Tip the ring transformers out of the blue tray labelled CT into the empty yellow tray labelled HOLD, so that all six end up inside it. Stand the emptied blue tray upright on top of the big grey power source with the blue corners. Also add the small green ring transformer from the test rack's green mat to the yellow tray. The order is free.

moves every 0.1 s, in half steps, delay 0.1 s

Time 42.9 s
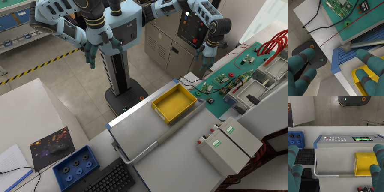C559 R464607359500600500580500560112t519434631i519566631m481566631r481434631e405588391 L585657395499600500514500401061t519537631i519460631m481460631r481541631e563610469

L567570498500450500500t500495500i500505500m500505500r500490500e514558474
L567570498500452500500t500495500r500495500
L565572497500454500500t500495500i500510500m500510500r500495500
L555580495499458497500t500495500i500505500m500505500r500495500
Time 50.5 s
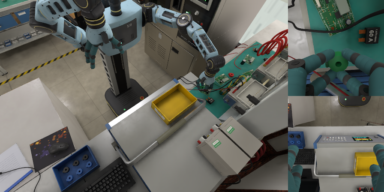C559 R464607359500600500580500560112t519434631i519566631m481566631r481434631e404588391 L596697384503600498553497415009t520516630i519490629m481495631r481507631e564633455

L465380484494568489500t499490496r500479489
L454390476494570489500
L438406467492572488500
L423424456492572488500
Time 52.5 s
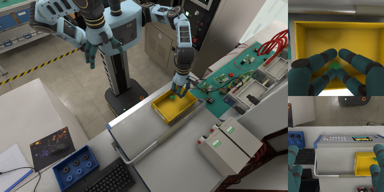C559 R464607359500600500580500560112t519434631i519566631m481566631r481434631e405588391 L550668354507596473420489441000t519510631i519494631m481494632r481507632e548620446

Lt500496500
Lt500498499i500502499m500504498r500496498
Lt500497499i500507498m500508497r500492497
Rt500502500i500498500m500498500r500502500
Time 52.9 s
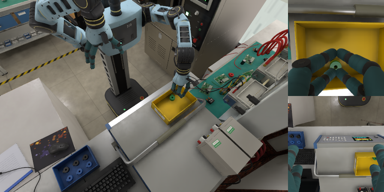C559 R464607359500600500580500560112t519434631i519566631m481566631r481434631e405588391 L550668354507596473420489441000t519508631i519494631m481494632r481507632e548620446

R496504500499498502500t500504501i500495502m500495502r500505502 L504494511t500499499i500503498m500504497r500495497
R490510493498494504500t500501500i500499500m500499500r500501500 L511488518t500499499i500501498m500502498r500497498
R478526481496486505500t500504500i500496500m500496500r500504500 L523474537t500510500i500486500m500488499r500512499
R465540466494478508500 L537460554t500514500i500481500m500482500r500518500
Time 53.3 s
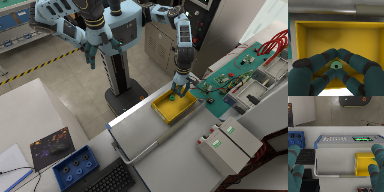C559 R464607359499600500579500561110t519437632i519563632m481563632r481437632e404588391 L550668355507596473420489441000t519508631i519495631m481494631r481507632e549620446

R451556453492468512500t500504499i500497499m500497499r500503499 L546448572500496500500t500511500i500486500m500487500r500513500
R441568442491462516500t500504499i500495499m500495499r500505499 L553442582501492503500t500509500i500490500m500490500r500509500
R433576436489456519500t500504500 L551448581503484503500t500509500i500491500m500491500r500509500
R430582432487454518500t500506500i500494500m500494500r500506500e450548470 L546456572504474506500t500508500i500492500m500492500
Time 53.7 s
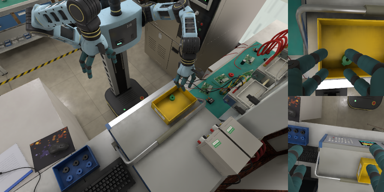C559 R457615352494600496569506572101t519442631i519559631m481559631r481441631e399592388 L557661364507596472421489440027t519522631i519479631m481479631r481521631e556615455

R428584432486454520500t500506500i500495500m500495500r500505500e450548475 L537470559504466506500t500511500i500488500m500488500r500512500
R427584429486454520500t500505500i500495500m500495500r500505500e451540486 L527480547504458506500t500504500i500496500m500496500r500504500
R427584429486454520500t500505500i500495500m500495500r500505500e456528500 L521488541505452509500t500510500i500488500m500488500r500512500
R427584429486454520500t500505500i500493500m500493500r500507500e454528503 L520488538505448509500t500501500i500497500m500497500r500503500
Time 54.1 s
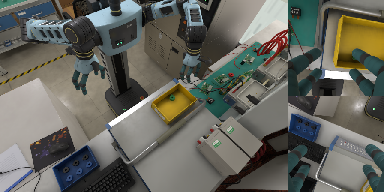C559 R446628341487598488549517586088t519449631i519553631m481553631r481447631e391599385 L563656373508596475432487428049t519533631i519468631m481468631r481532632e561611464

R426584431489452519500t500505500i500495500m500495500r500505500 L519490535505448509500t500510500i500489500m500488500r500512500
R426584431487452518500t500505500i500493500m500493500r500507500 L519490535505448509500t500502500i500497500m500497500r500503500
R426584431487452518500t500505500 L519492535505448509500t500510500i500490500m500490500r500510500
R427584429486454520500t500505500i500493500m500493500r500507500 L517492534505448509500t500503500i500497500m500497500r500503500
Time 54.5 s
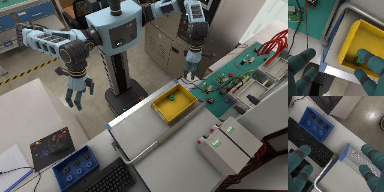C559 R434641329481596478524526594075t519455631i519546631m481546631r481454631e383605384 L566654379510597480455486412065t519541631i519460632m481460632r481540632e562609466

R426584431486454520500t500505500 L519492535505450509500t500508499i500491499m500491499r500509499
R426582431486454520500t500505500i500493500m500493500r500507500 L519492535505450509500t500503499i500496499m500496499r500504499
R426582431486454520500t500505500 L521492536505448509500t500507500i500492500m500492500r500508500
R426582431486454520500t500507500i500493500m500493500r500507500 L519492535503448508500t500502500i500498500m500498500r500502500e498488510
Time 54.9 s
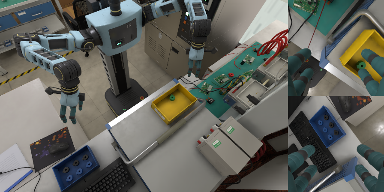C559 R423655317479592467497533594062t519461631i519539631m481539631r481461631e375616383 L569653384510598485481487403078t519547631i519453631m481453631r481547631e562608469

R426584431486454520500t500505500 L519492535504448506500t500507500i500493500m500493500r500507500
R430584432486454520500t500506500i500494500m500494500r500506500e467590505 L519492535504450506500t500503500i500498500m500498500r500502500
R433584431486454520500t500505500i500495500m500495500r500505500e475540515 L517492534505450509500t500507500i500493500m500493500r500507500
R433582431486454520500t500505500i500495500m500495500r500505500e483492523 L519492535505450509500t500503500i500497500m500498500r500502500
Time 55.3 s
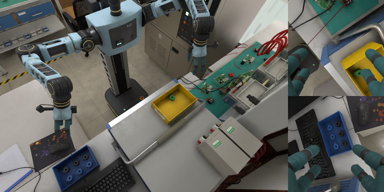C559 R411668305480588456471537588049t519468631i519533631m481533631r481467631e368631383 L572652389510599489510488401090t519553631i519448631m481447631r481553631e562606471

R427582433486454520500t500505500i500495500m500495500r500505500e487476523 L521492536505450509500t500506500i500493500m500493500r500507500
R425582434487456518500t500505500i500495500m500495500r500505500e491486516 L521492536505450509500t500502500i500497500m500497500r500503500
R428588441488460516500t500504500i500495500m500495500r500505500 L519492535505450509500t500506500i500493500m500493500r500507500
R439598450489466515500t500505499i500492498m500492498r500508498 L517490534505448509500t500503500i500497500m500497500r500503500
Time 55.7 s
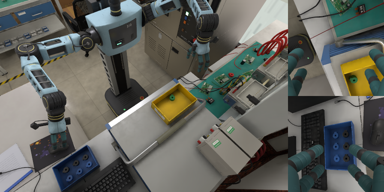C559 R401681294484583446446538575036t519474631i519527631m481527631r481473631e366630386 L575651394507600494536492407102t519559631i519442631m481442631r481558631e563605473

R459610466491474511500t500511497i500482495m500482495r500518495 L520492533503448508500t500506500i500494500m500494500r500506500
R477622483492482507500t500504499i500494499m500494499r500506499 L519492535503448508500
R491624496t500497501i500504501m500504501r500496501 L519492535503452508500
R500618504 L518492533504456506500
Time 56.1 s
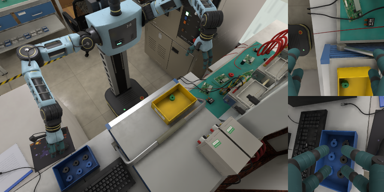C559 R394698287488579441432537564015t519483629i519514629m481514629r481486629e366634385 L578650399504600497561496421112t519566631i519435631m481435631r481565631e564605476

R503600508 L514494526504464506500
R503576508i500503501m500503501r500497501 L510496520502472505500
R502548505
R502524505
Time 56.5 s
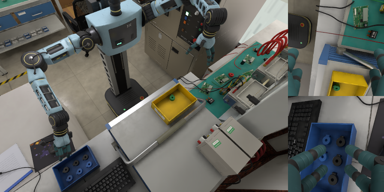C559 R394715287488579439431537562028t519477631i519522631m481522631r481478631e367641383 L580649403501600499577499436112t519566631i519434631m481434631r481566631e565605478

L501498507502496501500
hold
hold
hold
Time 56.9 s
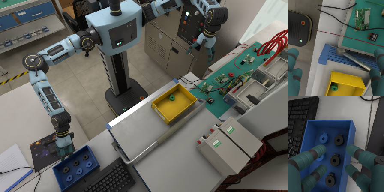C559 R394718287488579439431538562029t519477631i519523631m481523631r481477631e367643382 L580649403500600500579500439112t519566631i519434631m481434631r481566631e565605478

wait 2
R500496504 L503500503
hold
R500496504
hold
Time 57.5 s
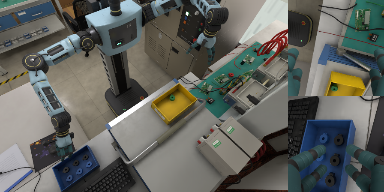C559 R394718287488579439431538562029t519477631i519523631m481523631r481477631e367643382 L580649404500600500579500439112t519566631i519434631m481434631r481566631e565605478

hold
R500510504
R502524505
R504548506
R504566506
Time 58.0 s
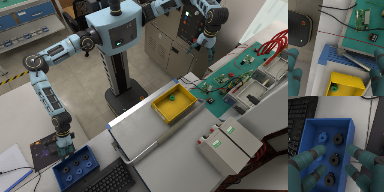C559 R395720288488579439431538562029t519477631i519523631m481523631r481477631e367644382 L580649404500600500579500439112t519566631i519434631m481434631r481566631e565605478

R504574506
R504570506
R503554503
R501536503
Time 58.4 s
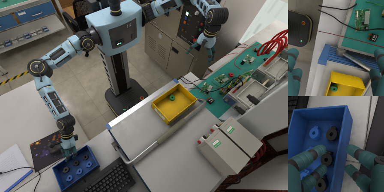C559 R395731288488579439431537562029t519477631i519523631m481523631r481477631e369651381 L580649403500600500579500439112t519566631i519434631m481434631r481566631e565605478

R501520503
hold
hold
hold
